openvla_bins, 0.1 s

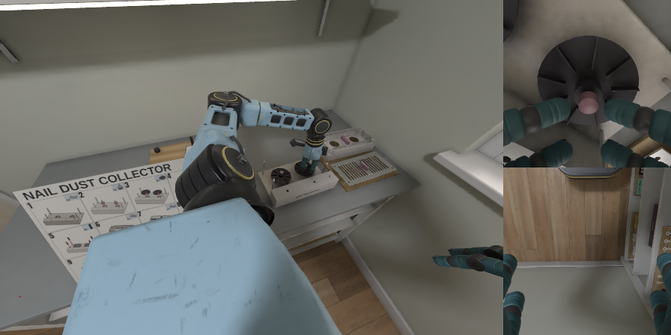R 348 193 234, 0 66 75, -30 -72 63, 112, tips 19 -66 131, 19 66 131, -19 66 131, -19 -66 131. L 245 4 704, 12 70 70, 50 -65 57, 22, tips 19 19 109, 19 -19 109, -19 -19 109, -19 18 109. Base. Head 72 49. Camera 579, 0 -66 -75

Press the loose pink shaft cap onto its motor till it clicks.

128 128 128 128 128 128 255 128 128 128 128 128 128 128 128 128 128 128 128 128 127 127 131 123 132 50 128 128 128 128 128 128 128 128 128 128 128 128 128 128 128 128 128
